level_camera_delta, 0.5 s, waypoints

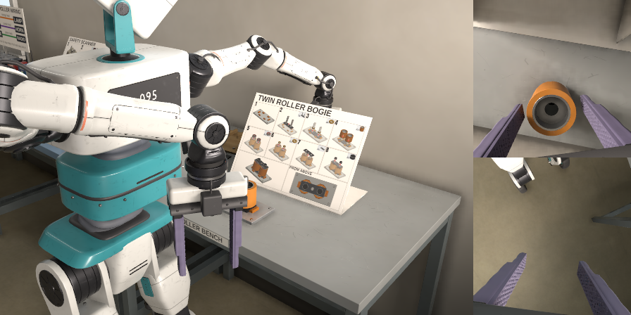R -46 516 709, 0 100 0, 97 0 26, 83. L 305 674 1607, 0 100 -1, -93 0 36, 92. Base. Camera 1519, 0 40 92, 100 -1 0

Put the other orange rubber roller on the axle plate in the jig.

R500500500 L500500499500500500467 B500500500
